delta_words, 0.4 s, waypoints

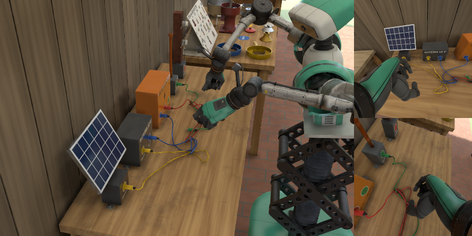R 132 879 1628, -43 88 -20, 36 37 86, 15, tips 17 26 107, 17 68 108, 7 44 75, -10 40 66, -21 39 60. L 111 730 1138, -8 91 42, 98 -1 20, 15, tips 17 -26 107, 17 -68 107, 6 -43 74, -10 -40 66, -21 -39 60. Base. Camera 1807, 0 53 85, 100 0 0

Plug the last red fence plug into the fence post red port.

R left 3 down 3 near 10 cw 33 open 1t500500500i500500500r500501499l500500500 L right 0 close 1t500500500i500500500r500499500l500500500 B500500500
